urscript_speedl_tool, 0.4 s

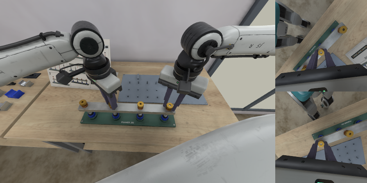R 135 351 219, 1 100 0, -84 0 54, 27. L -111 351 229, 0 100 0, -74 0 67, 27. Base. Head -20 50. Camera 483, 0 76 64, 100 0 0

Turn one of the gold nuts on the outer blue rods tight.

speedl(in_tool([-0.001, -0.001, -0.002, 0.00, 0.00, -0.27]), a=5) # right
rq_move(171) # right
speedl(in_tool([0.000, 0.000, -0.002, 0.00, 0.00, -0.28]), a=5) # left
rq_move(171) # left
set_base([0.000, 0.000, 0.000])
set_head([0.00, 0.00])
